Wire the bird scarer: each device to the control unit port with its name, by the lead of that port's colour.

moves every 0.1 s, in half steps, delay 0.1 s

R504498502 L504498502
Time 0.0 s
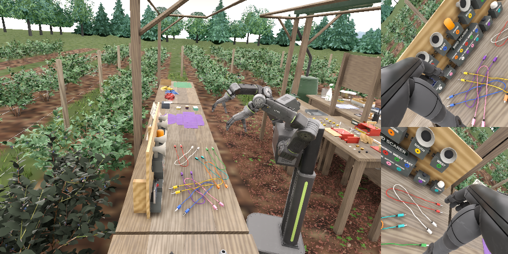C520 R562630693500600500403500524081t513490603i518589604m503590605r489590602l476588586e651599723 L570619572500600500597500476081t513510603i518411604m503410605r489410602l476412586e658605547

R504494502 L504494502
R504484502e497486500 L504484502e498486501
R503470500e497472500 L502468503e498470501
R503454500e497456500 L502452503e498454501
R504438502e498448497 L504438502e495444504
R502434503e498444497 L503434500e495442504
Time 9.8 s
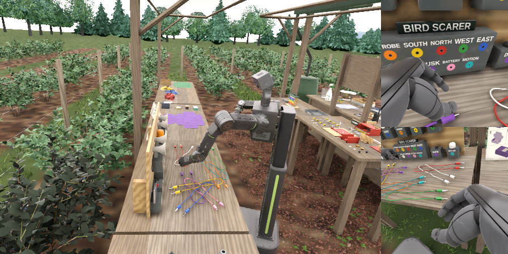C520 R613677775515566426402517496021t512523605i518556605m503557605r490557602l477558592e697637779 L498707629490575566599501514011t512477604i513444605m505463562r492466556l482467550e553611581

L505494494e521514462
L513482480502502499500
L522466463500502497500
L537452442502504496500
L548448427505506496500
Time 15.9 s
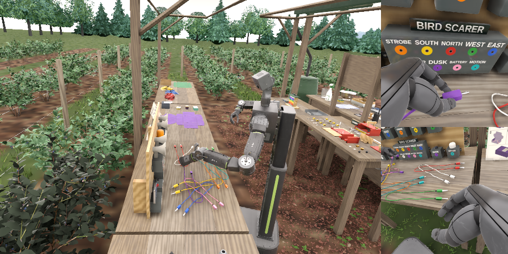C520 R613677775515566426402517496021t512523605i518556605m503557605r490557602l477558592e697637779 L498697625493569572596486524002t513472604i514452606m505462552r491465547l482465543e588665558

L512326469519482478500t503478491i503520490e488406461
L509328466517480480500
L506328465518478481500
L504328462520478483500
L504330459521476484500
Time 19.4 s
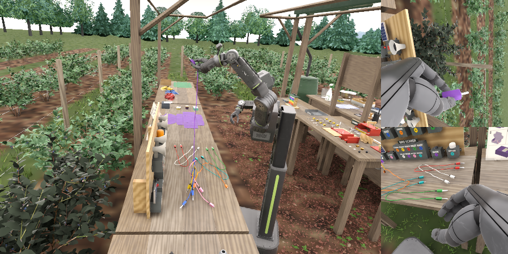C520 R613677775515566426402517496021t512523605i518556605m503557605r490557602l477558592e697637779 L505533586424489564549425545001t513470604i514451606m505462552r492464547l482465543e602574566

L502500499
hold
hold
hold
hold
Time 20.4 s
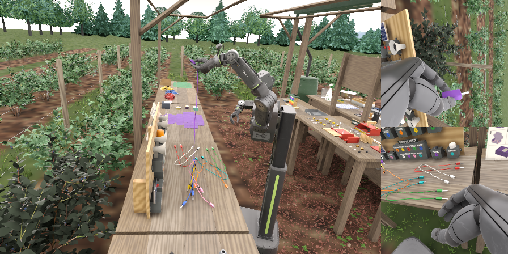C520 R613677774515566426402517496021t512523605i518556605m503557605r490557602l477558592e697637779 L505532586424489564549425545001t513470604i514451606m505462552r492464547l482465543e602574566

R502454499e500452500 L503452498e499454498
R502440499e500446500 L503438498e496442505
R502432499e502444499 L503432498e496438508
R503434500e500444500 L502434499t506482493i504523490e495438506
R503438500e500442500 L502438499e497440502
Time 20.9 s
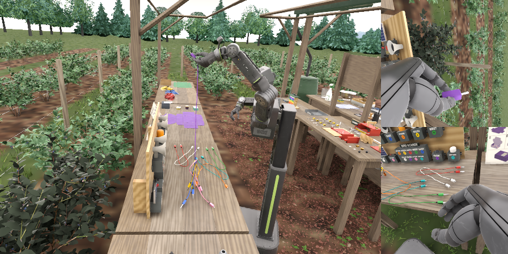C520 R613666774515566426402517496021t512523605i518556605m503557605r490557602l477558592e697627779 L505522586424489564549425545001t513470604i514451606m505462552r492464547l482465543e602564567

R503442500e500442500 L502442499e500442500
R502442499e500442500 L502442499e500442500
R502442499e500442500 L502442499e500442500
R502442499e500442500 L503442500t502482493i505522489e500442500
R500444500e498442501 L503442500e500442500
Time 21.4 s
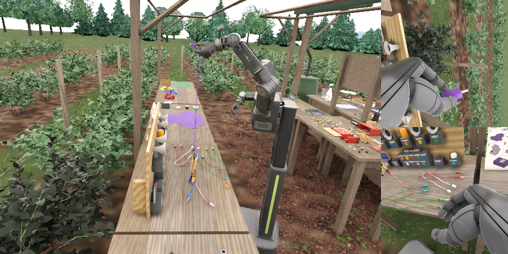C520 R613655774515566426402517496021t512523605i518556605m503557605r490557602l477558592e697615779 L505511586424489564549425545001t516470604i513451606m505462552r492464547l482465543e601552567

R500442500e500442500 L504442499e500442500
R502444499e500444500 L503442498e500442500
R502442499e500442500 L503442498e500442500
R502442499e500442500 L502442499e500442500
R502448499e500442500 L502446499e502446496
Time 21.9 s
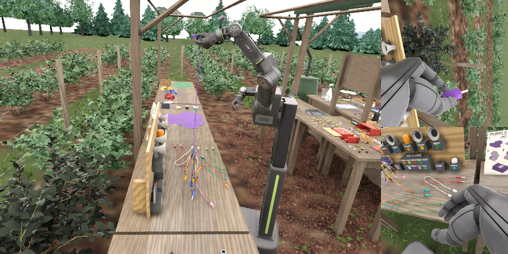C520 R613643774515566426402517496021t512523605i518556605m503557605r490557602l477558592e697604779 L505499586424489564549425545002t515471604i513451605m505462552r492464547l482465543e602541567

R503458500e498446501 L503458500t501481493i504522490e503452490
R503474500 L502472499e503470490
Le504486495
R502494499
Lt505480492
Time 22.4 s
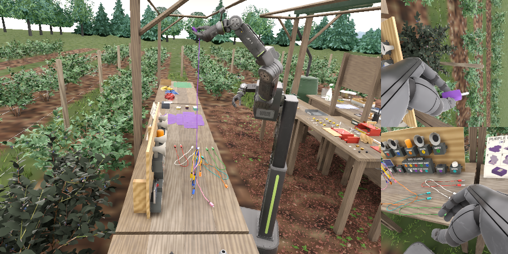C520 R613637775515566426402517496021t512523605i518556605m503557605r490557602l477558592e697597779 L505493586424489564549425545002t511471604i514452606m505462552r492464547l482465543e602535565

hold
hold
L504498499
L504498499
Lt507480492
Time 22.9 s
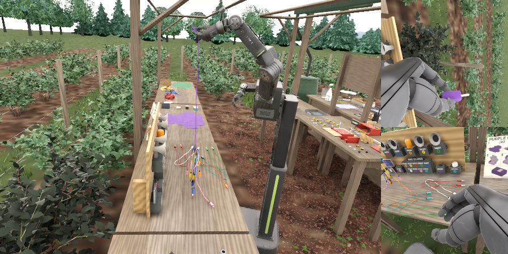C520 R613637775515566426402517496021t512523605i518556605m503557605r490557602l477558592e697597779 L505493586424489564549425545001t511471604i514452606m505462552r492464547l482465543e602535566

hold
hold
hold
hold
hold
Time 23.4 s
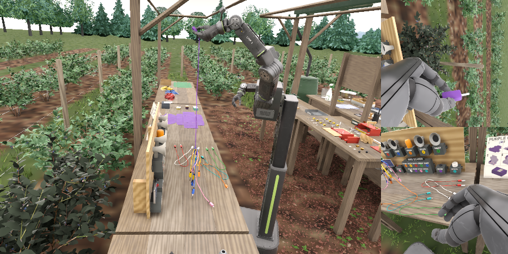C520 R613637774515566426402517496021t512523605i518556605m503557605r490557602l477558592e697597779 L505493586424489564549425545002t512471604i514452606m505462552r492464547l482465543e602535566

hold
hold
hold
hold
Lt507480492
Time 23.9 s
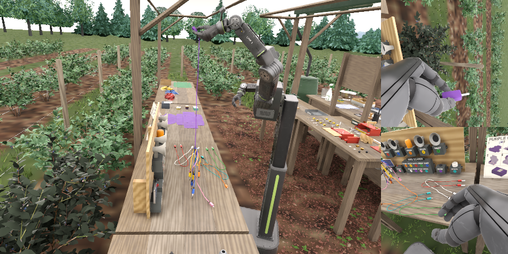C520 R613637774515566426402517496021t512523605i518556605m503557605r490557602l477558592e697597779 L505493586424489564549425545002t512471604i514452606m505462552r492464547l482465543e602535566

hold
hold
hold
hold
hold
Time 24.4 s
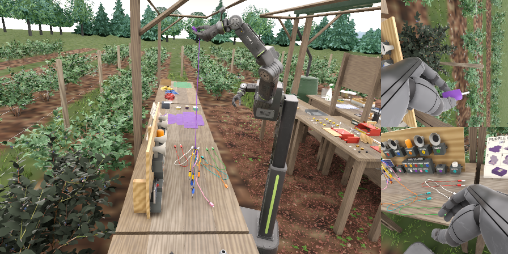C520 R613637774515566426402517496021t512523605i518556605m503557605r490557602l477558592e697597779 L505493586424489564549425545002t514471604i514451606m505462552r492464547l482465543e602535566

hold
hold
hold
L504514495
L503530490
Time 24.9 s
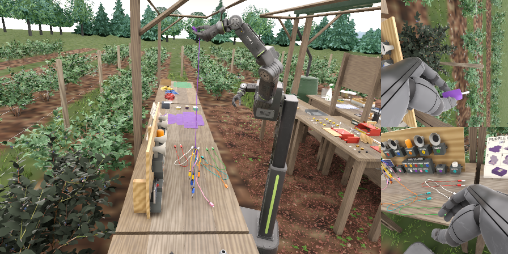C520 R613637774515566426402517496021t512523605i518556605m503557605r490557602l477558592e697597779 L505493586424489564549425545002t514471604i514451606m505462552r492464547l482465543e602535565

L503550480
L503562470
L504568455
L506564441
L505548424
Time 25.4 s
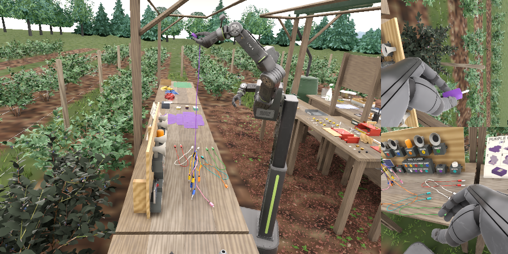C520 R613637774515566426402517496021t512523605i518556605m503557605r490557602l477558592e697597779 L506504580424488564549425545002t515471604i514451606m505462552r492464547l482465543e604545557

L505528411
L505506401
L506490398
L505472401t502480492
L506458408
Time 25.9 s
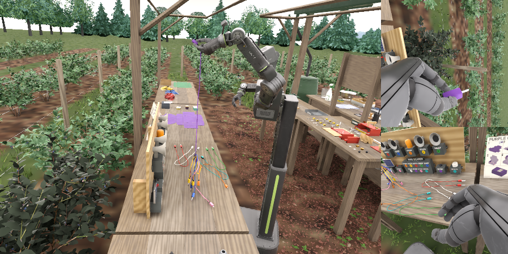C520 R613637774515566426402517496021t512523605i518556605m503557605r490557602l477558592e697597779 L506507563424489564549425544002t516471604i514451606m505462552r492464547l482465543e602549555

L506448425
L505446444
L504450462
L503460478
hold
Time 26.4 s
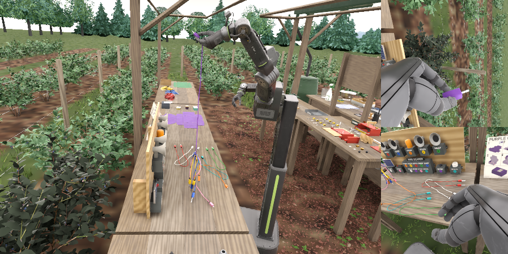C520 R613637774515566426402517496021t512523605i518556605m503557605r490557602l477558592e697597779 L507498550424489564549425545002t515471604i514451606m505462552r492464547l482465543e594539565

L502486496
hold
hold
hold
hold
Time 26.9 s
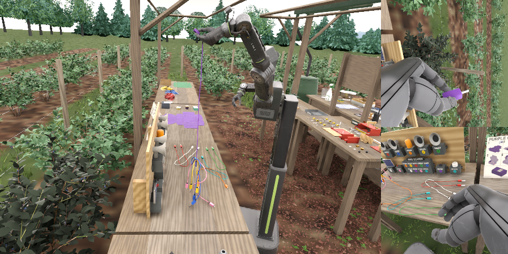C520 R613637774515566426402517496021t512523605i518556605m503557605r490557602l477558592e697597779 L507496549424489564549425545002t515471604i514451606m505462552r492464547l482465543e592537567

hold
hold
hold
L504498502
hold
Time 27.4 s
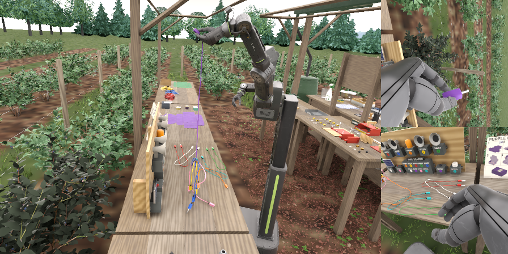C520 R613637774515566426402517496021t512523605i518556605m503557605r490557602l477558592e697597779 L507496549424489564549425545002t514471604i514451606m505462552r492464547l482465543e592537567

hold
hold
hold
hold
hold
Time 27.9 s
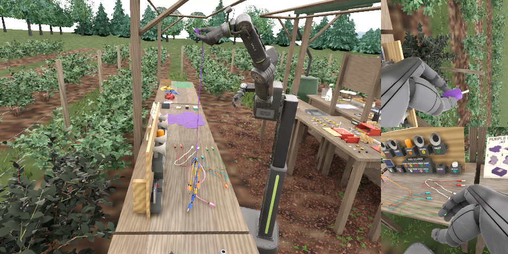C520 R613637774515566426402517496021t512523605i518556605m503557605r490557602l477558592e697597779 L507496549424489564549425545002t514471604i514451606m505462552r492464547l482465543e593537567

hold
hold
Lt502481492
hold
hold
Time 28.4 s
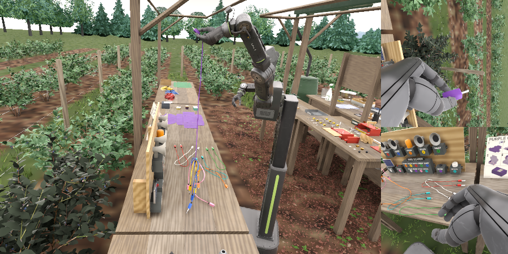C520 R613637774515566426402517496021t512523605i518556605m503557605r490557602l477558592e697597779 L507496549424489564549425545002t514471604i514451606m505462552r492464547l482465543e593537567

hold
hold
hold
hold
hold
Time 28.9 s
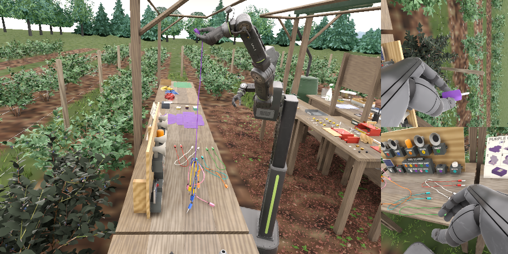C520 R613637774515566426402517496021t512523605i518556605m503557605r490557602l477558592e697597779 L507496549424489564549425545002t512471604i514451606m505462552r492464547l482465543e593537567

hold
L504534502502500499500t505481493
L506568505
L509602508
L511616512
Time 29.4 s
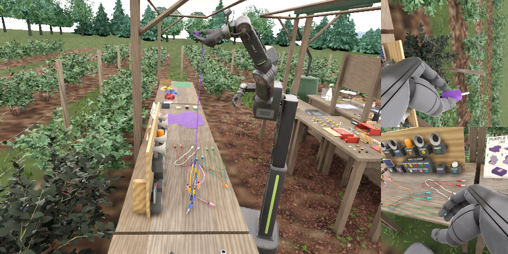C520 R613637775515566426402517496021t512523605i518556605m503557605r490557602l477558592e697597779 L507502549424489563548424545002t513471604i514451606m505462552r492464547l482465543e599545558

L510554517
L508456521
L508382527
L508360531t505483494i503520491r500499499
L506412535t505481493i503522490
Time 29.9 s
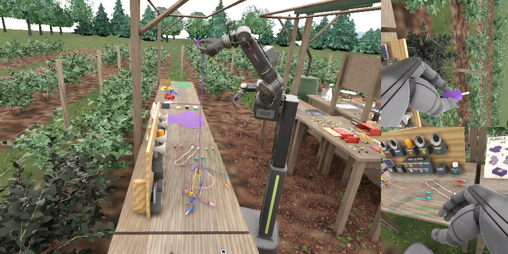C520 R613637774515566426402517496021t512523605i518556605m503557605r490557602l477558592e697597779 L509499551424489564548424544002t513471604i514452606m505462552r492464547l482465543e599541561

L506492528e516498498
L505564514t504480492
L510614503
L511630504
L511554514
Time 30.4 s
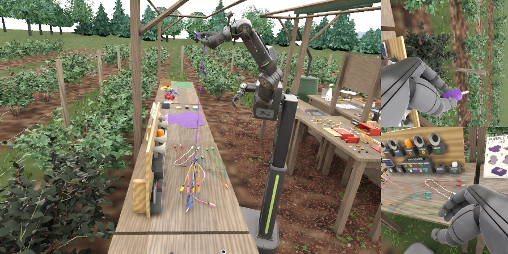C520 R613637774515566426402517496021t512523605i518556605m503557605r490557602l477558592e697597779 L511508554423488563548424544002t514471604i514452606m505462552r492463547l482465543e605551553

L508450524
L506380531
L506368535t503482494i503520491
L508442534t503480492i504522489
L508528521
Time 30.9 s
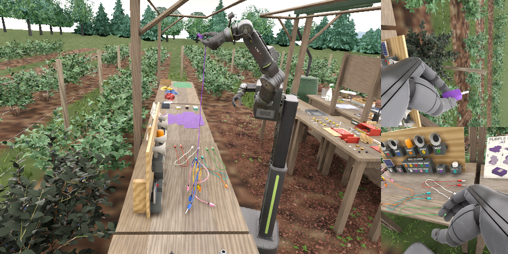C520 R613637775515566426402517496021t512523605i518556605m503557605r490557602l477558592e697597779 L512496558424489564548424544002t514471604i515452606m505462552r492463547l482465543e602539562

L510554513
L510530507t505480492
L508504507
L504492512
hold
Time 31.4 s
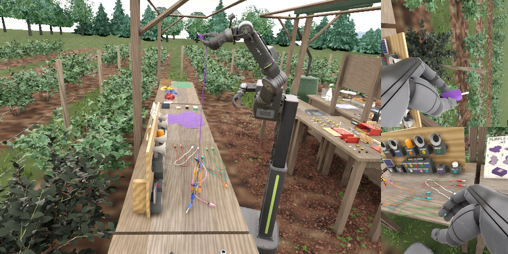C520 R613637774515566426402517496021t512523605i518556605m503557605r490557602l477558592e697597779 L513501560424488564548424544002t513471604i514452605m505462552r492463547l482465543e605545556

hold
hold
hold
hold
hold
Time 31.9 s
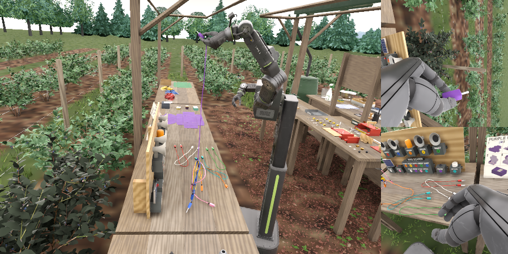C520 R613637774515566426402517496021t512523605i518556605m503557605r490557602l477558592e697597779 L513500562424489564548424544002t513471604i514452605m505462552r492463547l482465543e605545557

L502500499
L502500499
hold
hold
hold
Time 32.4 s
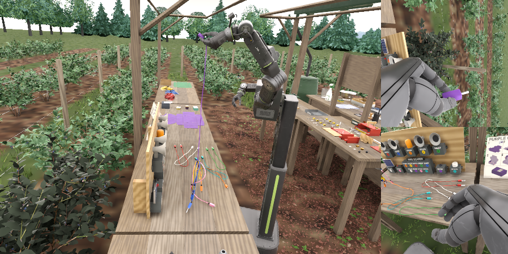C520 R613637774515566426402517496021t512523605i518556605m503557605r490557602l477558592e697597779 L513500562424489564548424544002t514471604i514452605m505462552r492463547l482465543e605545557

hold
hold
L503498500
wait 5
L501500502
L503512510498502501500
L503526520498504501500t503480493
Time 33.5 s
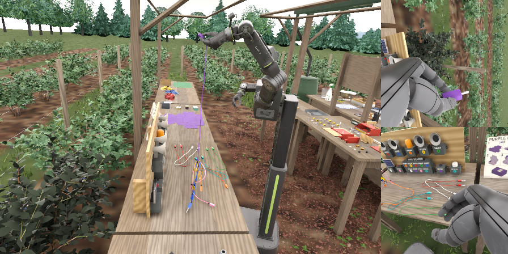C520 R613637774515566426402517496021t512523605i518556605m503557605r490557602l477558592e697597779 L513500562424489564549425544002t514471604i514452605m505462552r492463547l482465543e605545556

L501546534500506500500
L501562544500508500500
L499576556500510500500e506566465
L498586564500512500500e501576464
L497594570500514500500e490584467
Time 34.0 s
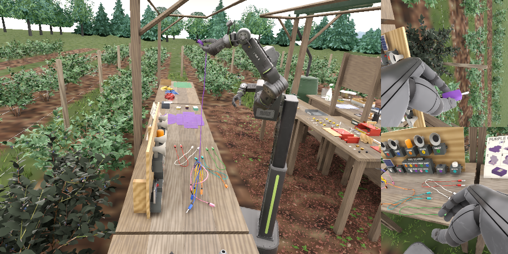C520 R613637774515566426402517496021t512523605i518556605m503557605r490557602l477558592e697597779 L512513571427488568551425542002t513472605i514452605m505462552r492463547l482465543e607556550

L497596572500516500500t504479491i504521490
L495600574499516498500
L495600576499516498500e480584483
L494602579499516498500e505558486
L495602576499516498500e532528489
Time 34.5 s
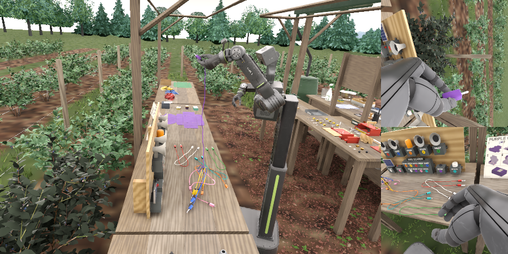C520 R613637774515566426402517496021t512523605i518556605m503557605r490557602l477558592e697597779 L511531583433488574554425537002t514472604i513452605m505462552r492463547l482465543e604573545

L497604572499516498500
L497604570499514498500
L496602568500514500500
L495600566502514499500
L493602570502514499500
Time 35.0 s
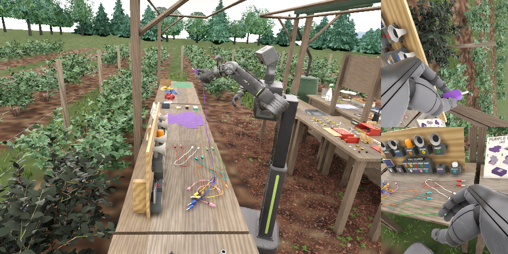C520 R613637774515566426402517496021t512523605i518556605m503557605r490557602l477558592e697597779 L510551598441488580558425532002t514472604i513452605m505462552r492463547l482465543e610575544

L494600575499514498500
L492592583499514498500
L491580592500514500500t502480492
L490558600500514500500
L486532608500514500500
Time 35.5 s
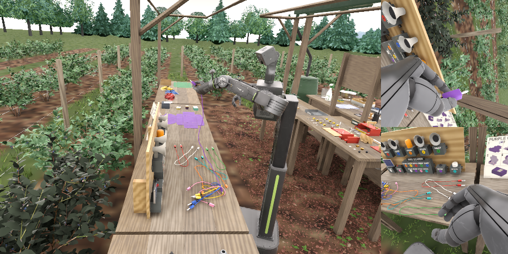C520 R613637774515566426402517496021t512523605i518556605m503557605r490557602l477558592e697597779 L508570616449488585561425526002t514472604i513452605m505462552r492463547l482465543e605576545

L484500612500514500500
L481472612500512500500t501485495i503515494
L483446600500512500500t501491498i502510497
L485422586500512500500e365554567
L490404567502512499500t501489497i500512496e381528572
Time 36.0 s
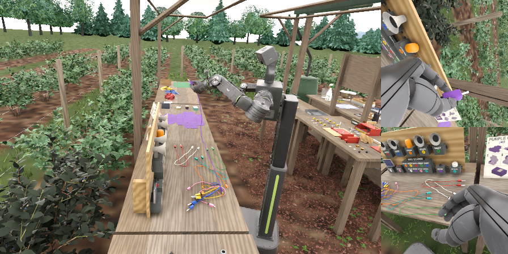C520 R613637774515566426402517496021t512523605i518556605m503557605r490557602l477558592e697597779 L505567636457489589563425521003t513473605i515452606m505462552r492463547l482465543e580589553

L493392550500512500500t502486495i501514494
L498390534501512502500t502484494i502516493
L500398520501512502500t503483494i504518492
L501418512t503481493i504519491
L501440504500506500500t503479492i504521490e473474528
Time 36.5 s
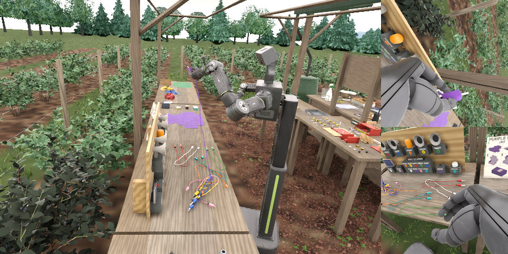C520 R613637775515566426402517496021t512523605i518556605m503557605r490557602l477558592e697597779 L503547645464489593564425516002t513472604i513452605m505462552r492463547l482465543e563587565

L501464502
L502480499
hold
hold
hold
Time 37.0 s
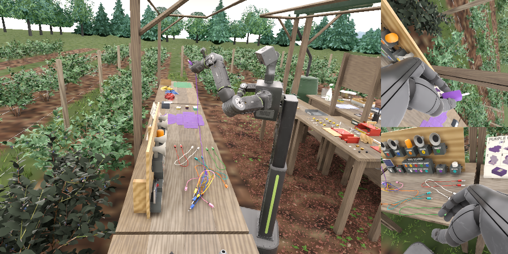C520 R613637775515566426402517496021t512523605i518556605m503557605r490557602l477558592e697597779 L503541645466489593564425515002t512472604i514452605m505462552r492463547l482465543e561585567

hold
hold
hold
hold
hold
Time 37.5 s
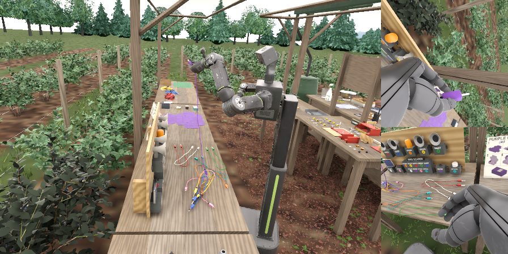C520 R613637775515566426402517496021t512523605i518556605m503557605r490557602l477558592e697597779 L503541645466489593564425515002t512472604i514452605m505462552r492463547l482465543e561585567

L513502488
L524508475
L540514457t505479491
L554518442
L570522427
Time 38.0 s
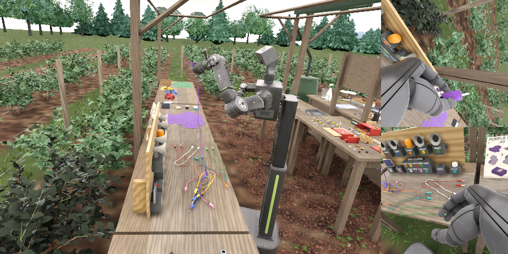C520 R613637775515566426402517496021t512523605i518556605m503557605r490557602l477558592e697597779 L508543640466489593564425515002t513472604i514452605m505462552r492463547l482465543e567586561

L579526418
L585528416500502500500
L586528415
L590526417e697450442
L593522417
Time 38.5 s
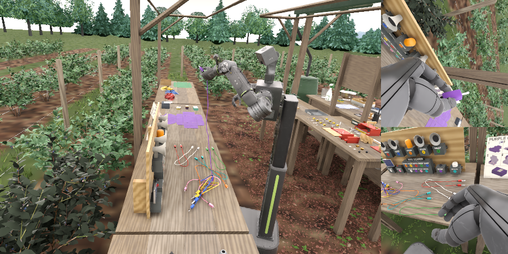C520 R613637774515566426402517496021t512523605i518556605m503557605r490557602l477558592e697597779 L523549624466489593564425514002t514472604i514452606m505462552r492463547l482465543e598580545

L597512419
L598502421
L600488430
L599472438
L590446453
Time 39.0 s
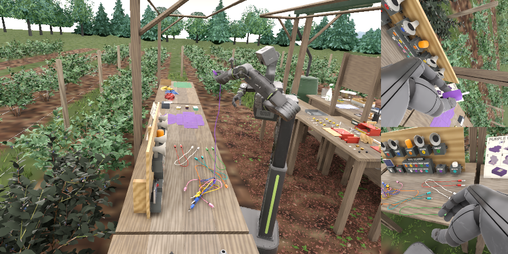C520 R613637774515566426402517496021t512523605i518556605m503557605r490557602l477558592e697597779 L543548610466488593564425514002t514472604i514452606m505462552r492463547l482465543e627580544

L575424466
L551412482
L528410494
L511424502e453470498
L502440503e456476498
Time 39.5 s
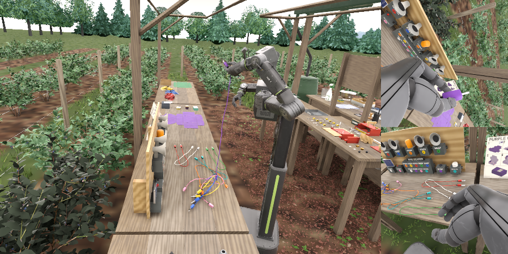C520 R613637774515566426402517496021t512523605i518556605m503557605r490557602l477558592e697597779 L553533606466489593564425515002t514472604i514452606m505462552r492463547l482465543e627577544

L501462502
hold
L502492499
hold
hold
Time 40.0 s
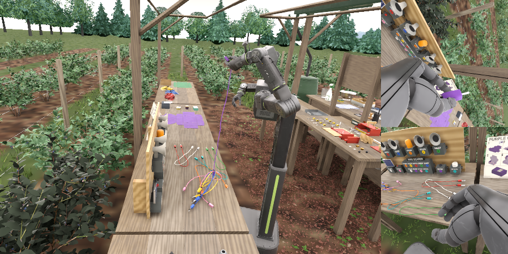C520 R613637774515566426402517496021t512523605i518556605m503557605r490557602l477558592e697597779 L553528606466489593564425514002t514472604i514452606m505462552r492463547l482465543e623575544

hold
hold
hold
L498500501
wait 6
L492486499
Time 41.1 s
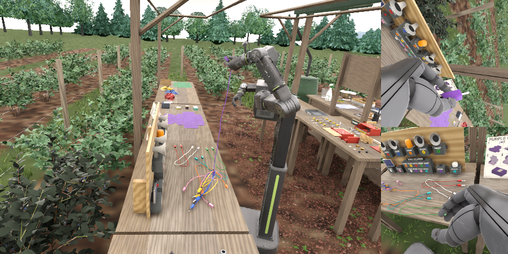C520 R613637774515566426402517496021t512523605i518556605m503557605r490557602l477558592e697597779 L553529606466489593564425514002t514472604i514452606m505462552r492463547l482465543e623575544

L480472497
L466454495
L457440492
L447424492
L440410490
